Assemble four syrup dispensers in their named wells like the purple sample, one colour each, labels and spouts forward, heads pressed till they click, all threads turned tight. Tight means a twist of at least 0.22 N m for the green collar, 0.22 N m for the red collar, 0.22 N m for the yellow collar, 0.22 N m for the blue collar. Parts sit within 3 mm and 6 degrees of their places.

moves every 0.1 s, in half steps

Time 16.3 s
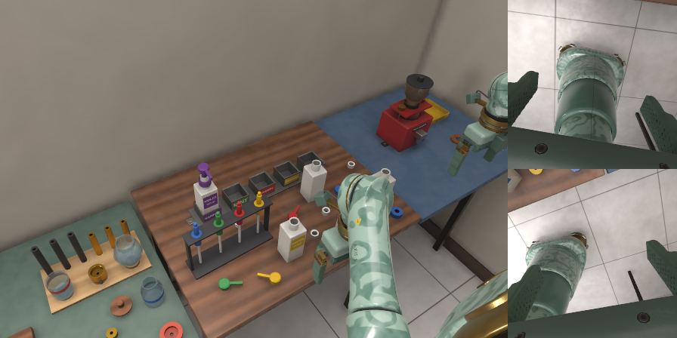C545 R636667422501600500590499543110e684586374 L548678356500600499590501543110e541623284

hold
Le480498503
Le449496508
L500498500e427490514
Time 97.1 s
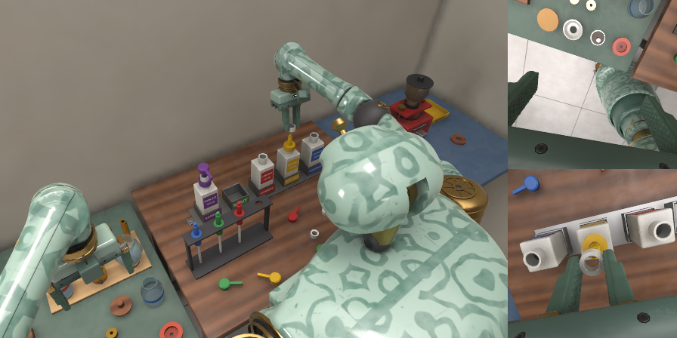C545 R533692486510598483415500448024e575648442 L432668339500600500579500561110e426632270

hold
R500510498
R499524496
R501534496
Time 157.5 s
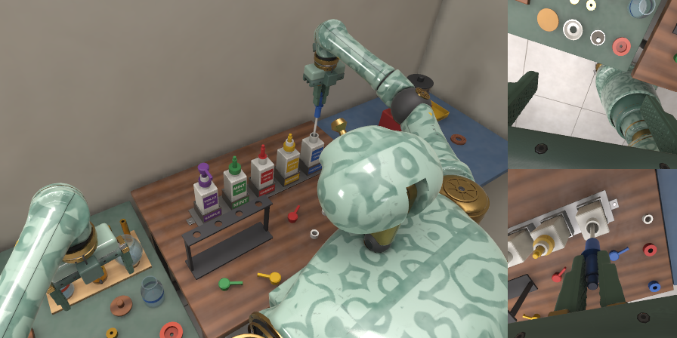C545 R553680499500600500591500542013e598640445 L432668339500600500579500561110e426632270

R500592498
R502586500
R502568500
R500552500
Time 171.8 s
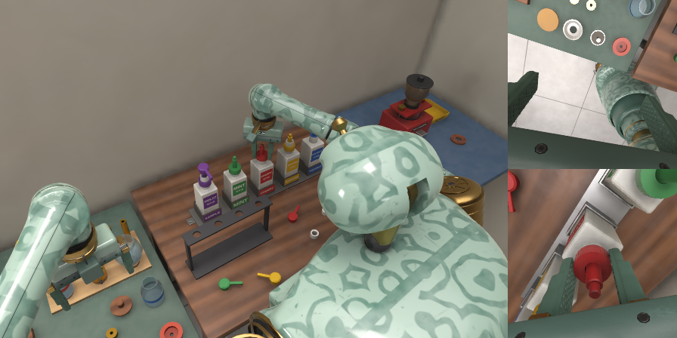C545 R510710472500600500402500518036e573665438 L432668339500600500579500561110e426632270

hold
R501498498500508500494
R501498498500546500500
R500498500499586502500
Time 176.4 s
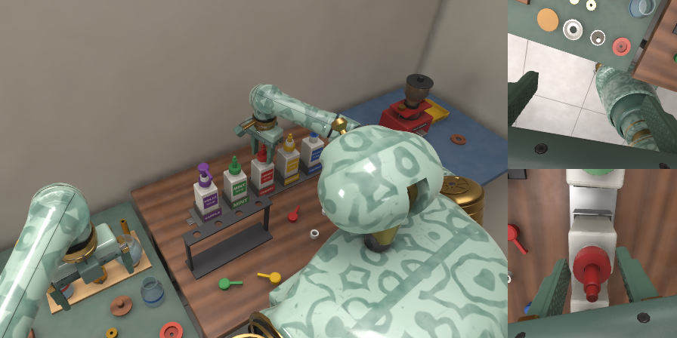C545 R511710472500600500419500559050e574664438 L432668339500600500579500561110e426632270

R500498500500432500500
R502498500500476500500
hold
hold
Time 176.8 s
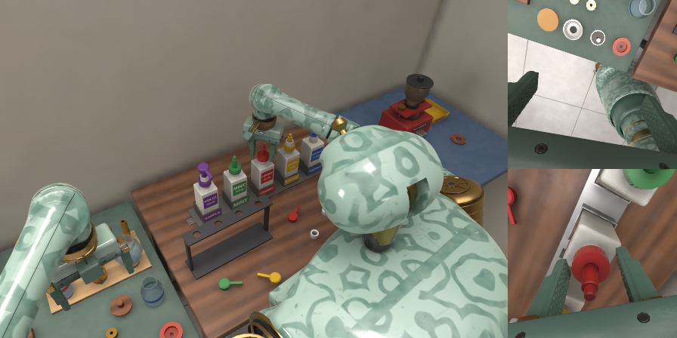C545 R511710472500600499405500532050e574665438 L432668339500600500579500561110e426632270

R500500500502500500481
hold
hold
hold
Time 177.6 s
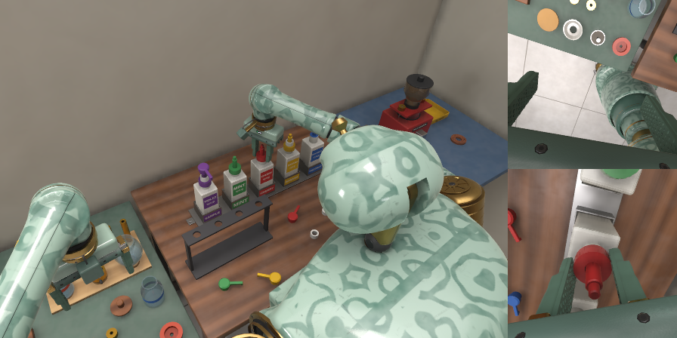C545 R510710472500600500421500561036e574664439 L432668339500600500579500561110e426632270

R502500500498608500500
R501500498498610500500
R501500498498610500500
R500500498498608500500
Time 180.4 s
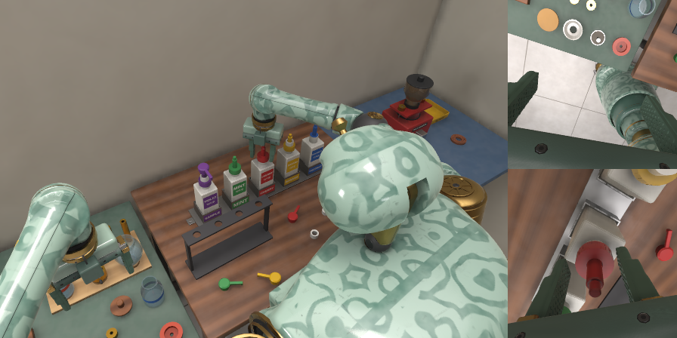C545 R510710472500600500598500482050e576657441 L432668339500600500579500561110e426632270

R502500500502384500500
R502498500502384500500
R500498500500384500500
R500498500500384500500
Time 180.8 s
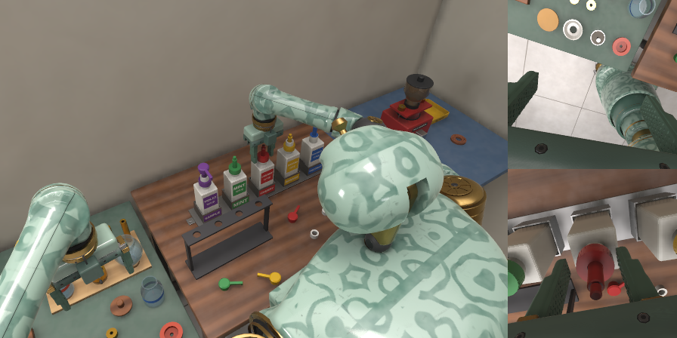C545 R510710472500600500577500564050e575659440 L432668339500600500579500561110e426632270

R500500500502386500500
R500500500502384500500
R500500498500384500500
R502500500500384500500
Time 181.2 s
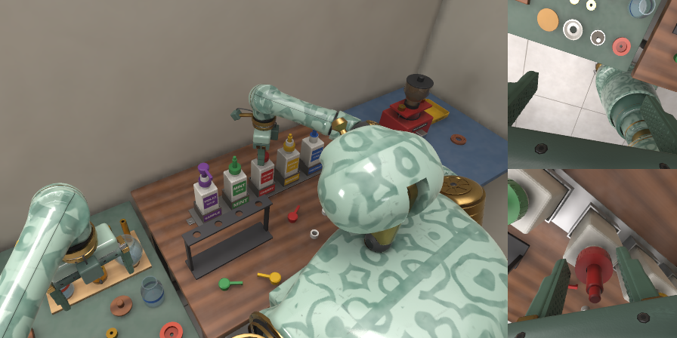C545 R510710472500600500501500600050e574662439 L432668339500600500579500561110e426632270

R502498500502384501500
R502498500502384501500
R502500500500386500500
R500500500500386500500
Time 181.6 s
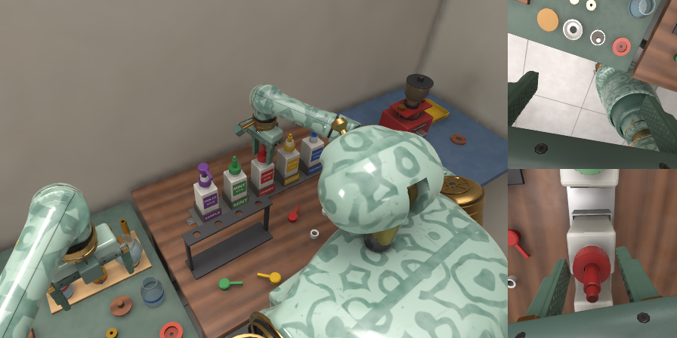C545 R511710472500600500424500565050e574664439 L432668339500600500579500561110e426632270

R500498500502384500500
R500498498502410500500
R500500498500456500500
hold
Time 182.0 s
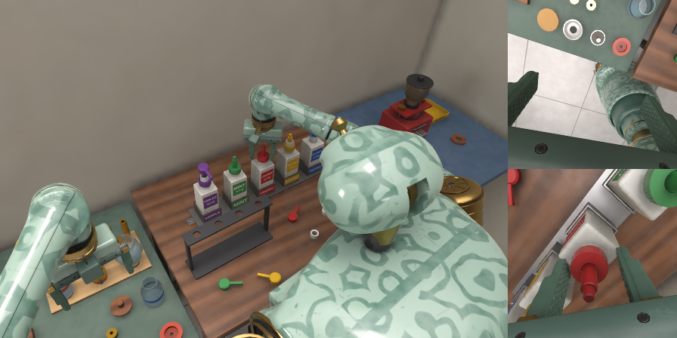C545 R510710472500600500400500508050e573666438 L432668339500600500579500561110e426632270

hold
R502498500
R502498500500500500477
hold
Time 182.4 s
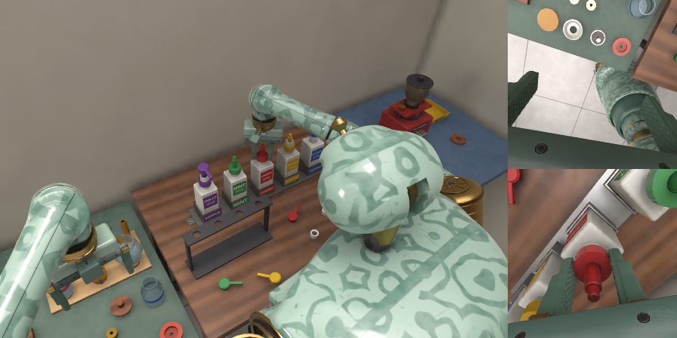C545 R510710472500600500400500507035e573666438 L432668339500600500579500561110e426632270

hold
hold
R500498500500528500500
R500498500500574500490
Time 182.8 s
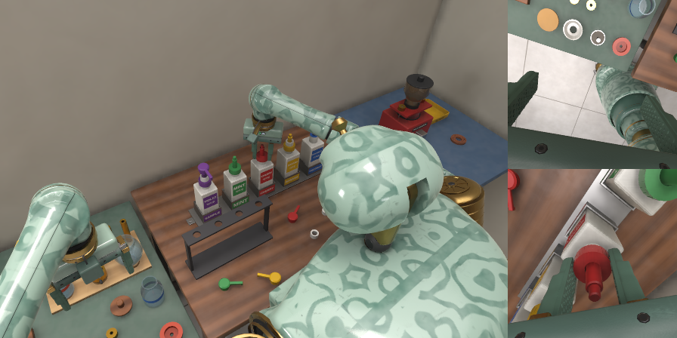C545 R510710472500600500403500523035e573665438 L432668339500600500579500561110e426632270

R501500498500606500500
R501500498500616500500
R501500498498618500500
R500498498498618500500
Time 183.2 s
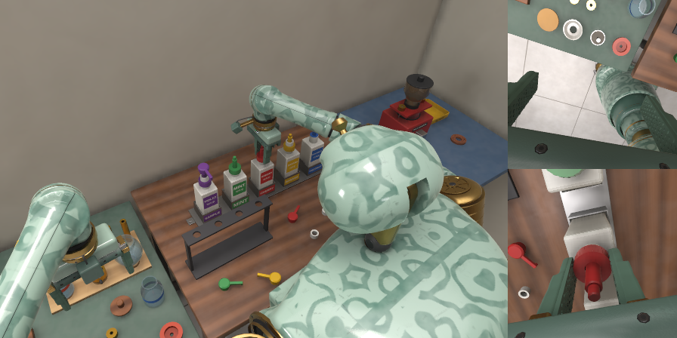C545 R511711472500600501455499589035e575664439 L432668339500600500579500561110e426632270

R500498498498618500500
R500498498498618500500
R500498498496618501500
R499498496496620501500
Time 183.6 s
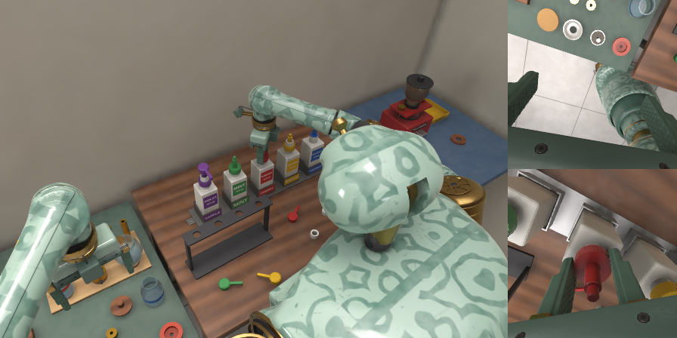C545 R511711473501600501540499591035e575661440 L432668339500600500579500561110e426632270

R499498496497618503500
R499498496497618503500
R499498496497618503500
R497498497499618504500
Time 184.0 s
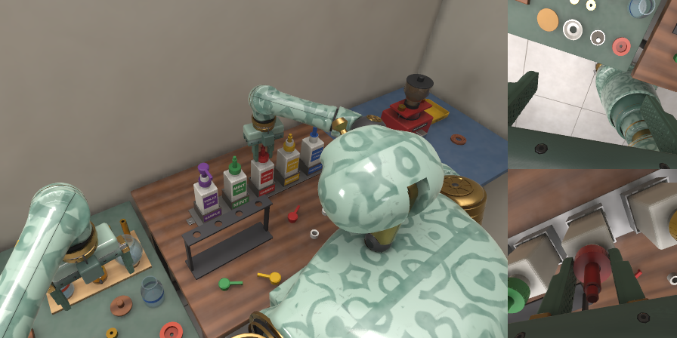C545 R511711473502600501596498526035e575658440 L432668339500600500579500561110e426632270

R497498495499618504500
R497498497499618504500
R497498497497600505500
R495500497497566505500
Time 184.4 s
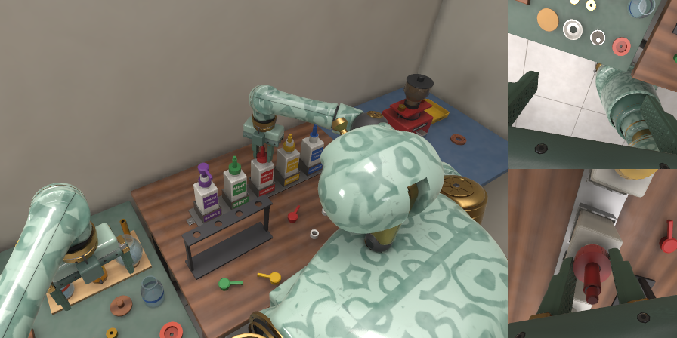C545 R511711472501600500588499453036e576656441 L432668339500600500579500561110e426632270

R496500499499536504500
R498498499500518502500
hold
hold
hold
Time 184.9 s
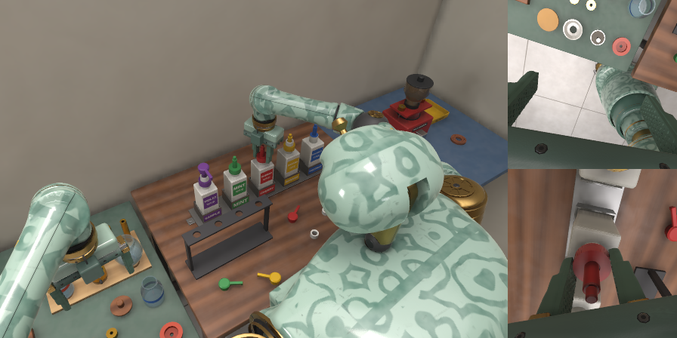C545 R511711472500600500583500445036e576655441 L432668339500600500579500561110e426632269

R498498500500504500521
hold
hold
R502500500
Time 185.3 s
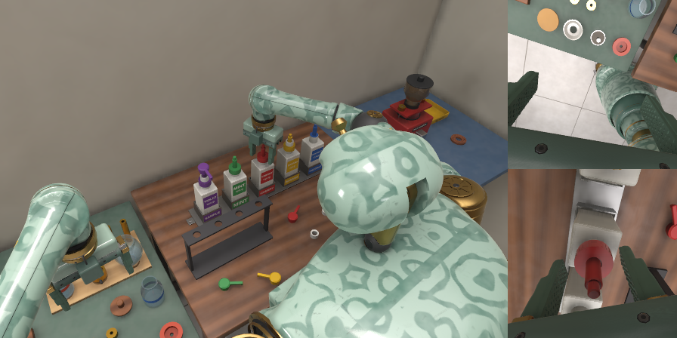C545 R510711472500600500582500443057e576655441 L432668339500600500579500561110e426632269

R502488500
R502468500500498500500
R504438499500490500500
R512410497500478500500
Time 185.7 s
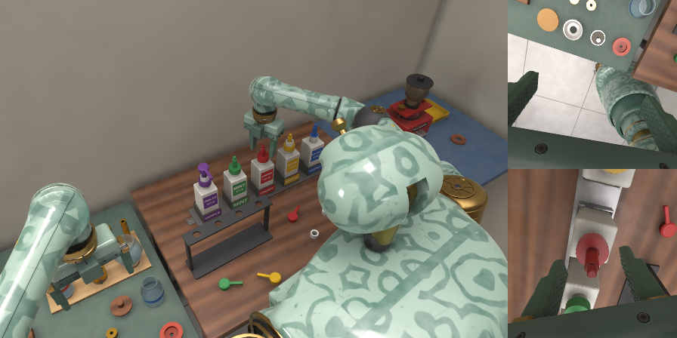C545 R511701472500600500585500448057e576652442 L432668339500600500579500561110e426632270

R539410491500468500500
R578438481500460500500
R609474475500454500500e616504511
R625506472500448500500e630524499
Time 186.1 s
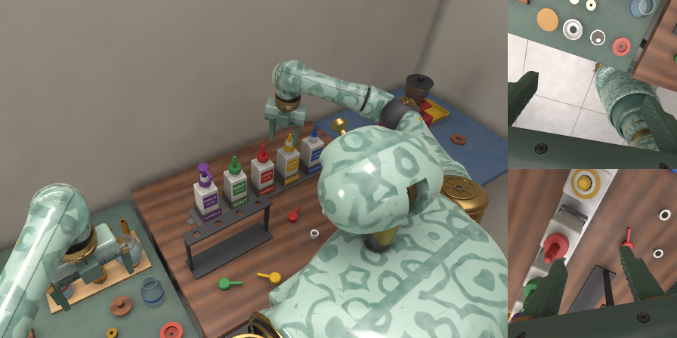C545 R529691468499600501597501476057e593647445 L432668339501600500579500561110e426632270

R629526471500444498500
R628536469500440498500
R626544469498438499500
R624550470498436499500
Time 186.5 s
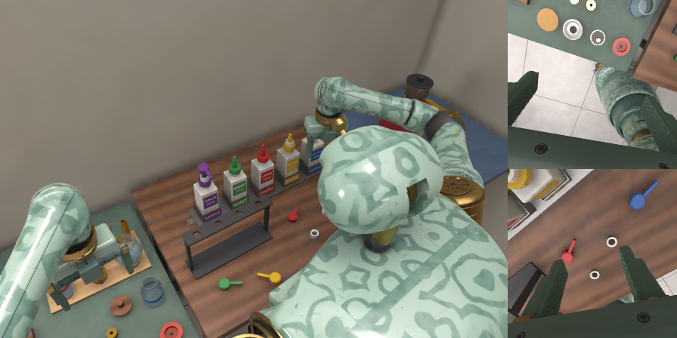C545 R556699462499600501598501521057e621652440 L432668339500600500579500561110e426632269

R622552470500436498500
R621554473500436498500
R619556473500438498500
R617558472500440498500
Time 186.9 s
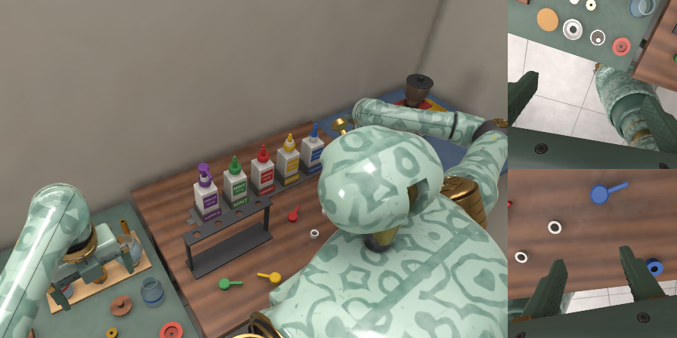C545 R582711456500600500577500563057e645649427 L432668339500600500579500561110e426632269

R617560472500444498500
R615560472500446500500
R611560473500450500500
R609562473500456500500
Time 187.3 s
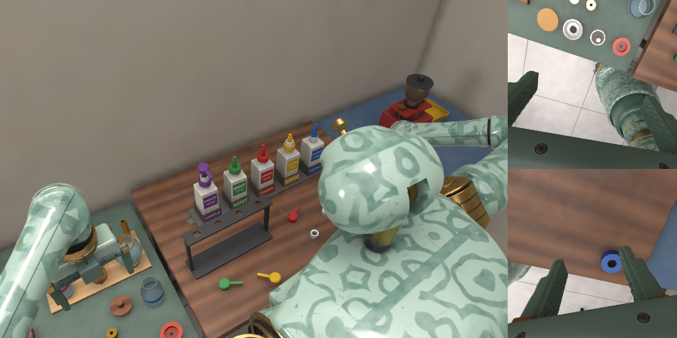C545 R607725450500600500547500588057e657636414 L432668339500600500579500561110e426632269

R592556480500466500500
R565540486500478500500
R535524491500488500500
R514510497
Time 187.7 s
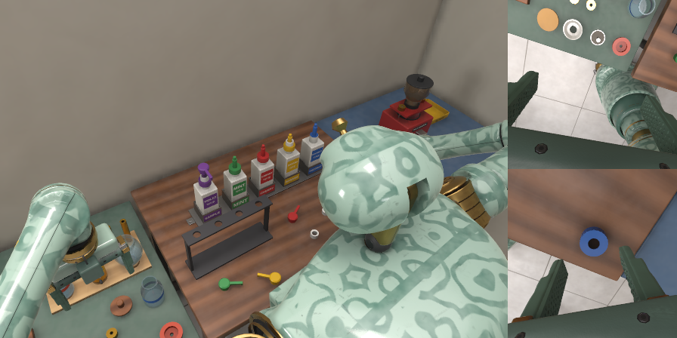C545 R619733447500600500534500594057e660631410 L432668339500600500579500561110e426632270

hold
hold
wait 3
R498500500
hold
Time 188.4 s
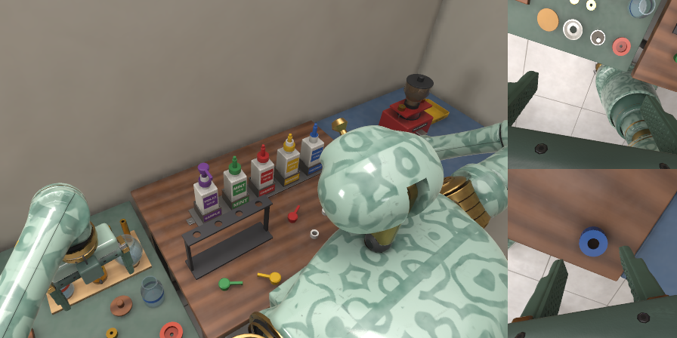C545 R619733448500600500534500594057e660631410 L432668339500600500579500561110e426632270

hold
hold
R500514500
R499532502
R499550502
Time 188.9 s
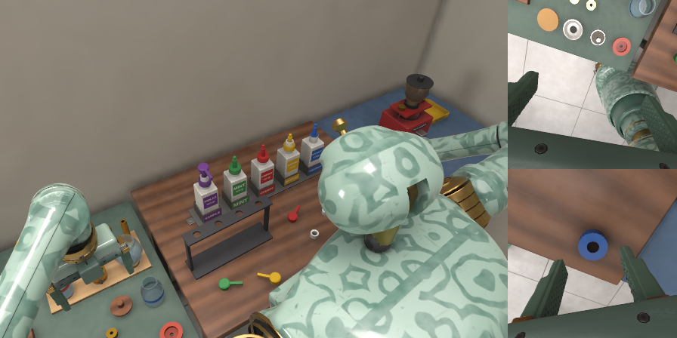C545 R619736448500600500534500594057e659633412 L432668339500600500579500561110e426632270

R500558502
R500548500
R500532500
R500514500
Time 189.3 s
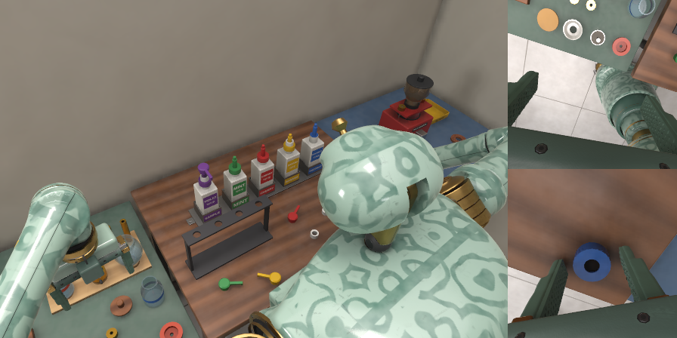C545 R619746448500600500534500594057e657639415 L432668339500600500579500561110e426632270

hold
hold
hold
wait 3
R502498500500500500474
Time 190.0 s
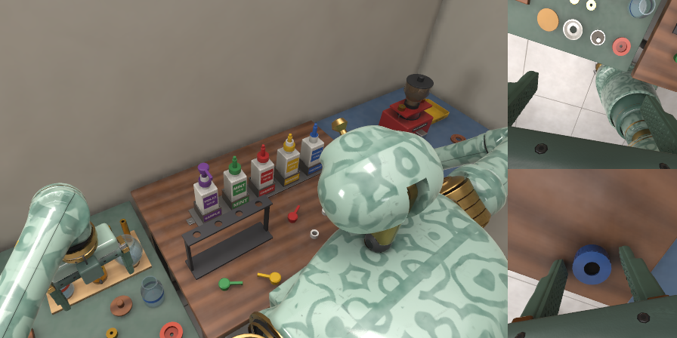C545 R619747448500600500534500594056e657639415 L432668339500600500579500561110e426632270

hold
hold
R500500500
R494490501500498500500
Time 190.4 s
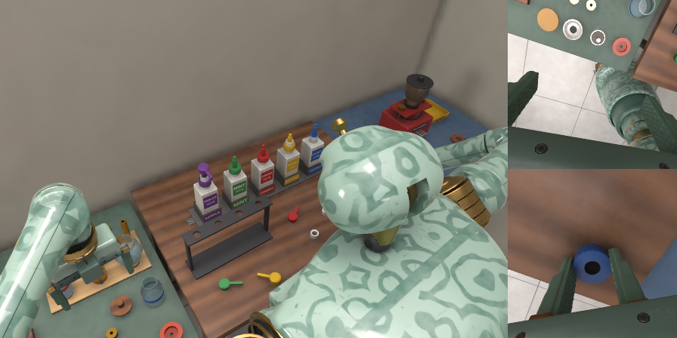C545 R619747448500600500534500594035e657639415 L432668339500600500579500561110e426632270

R486476501500494500495
R466456506500476500500
R438436515500452500500
R417424524500430500500
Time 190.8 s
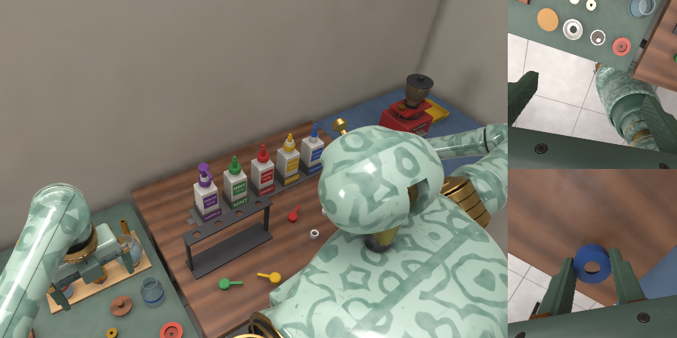C545 R609735451500600500509500600035e657638415 L432668339500600500579500561110e426632270

R411422530500414500500
R414426535500406500500
R419428540500404500500
R426432543500404500500
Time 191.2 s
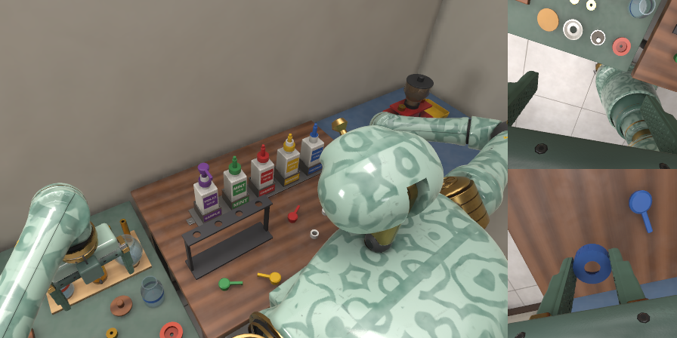C545 R590719459500600500442500582035e651645421 L432668339500600500579500561110e426632270

R428436544500404500500e453532542
R433440547502404500500
R434438551502404500500
R437440553500404500500
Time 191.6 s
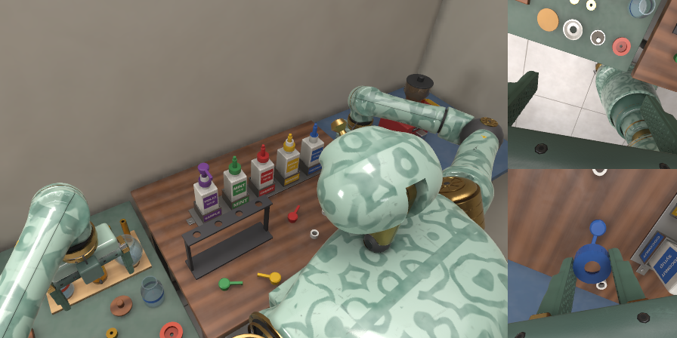C545 R576706469500600500402500522035e639651431 L432668339500600500579500561110e426632270

R438442558500404500500
R436442567502404501500
R435442578502404501500
R438450585502412500500
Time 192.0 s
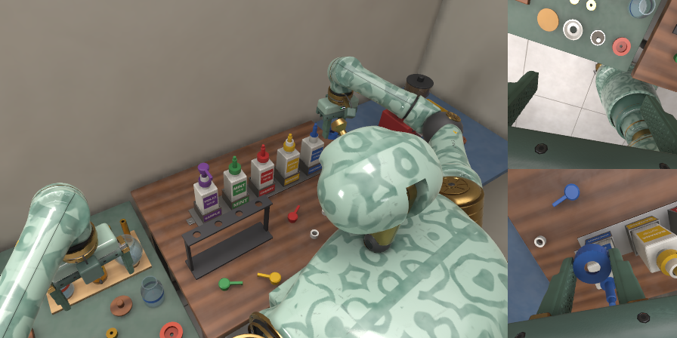C545 R561693485500600499412499452035e620654440 L432668339500600500579500561110e426632270

R444462590504424499500
R457486576504442501500
R476512547502462501500
R493522522502480500500
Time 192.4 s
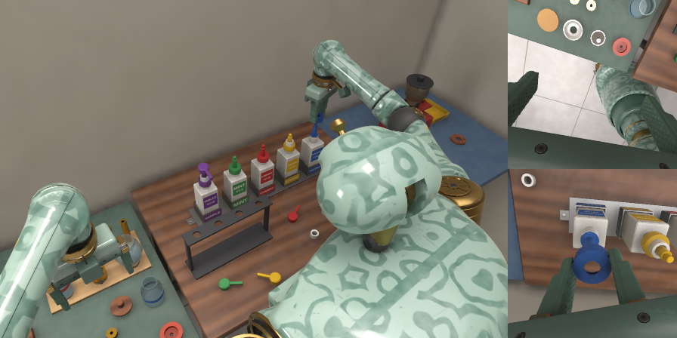C545 R553692498500600499437499422035e599654444 L432668339500600500579500561110e426632270

hold
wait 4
R502500500
hold
hold
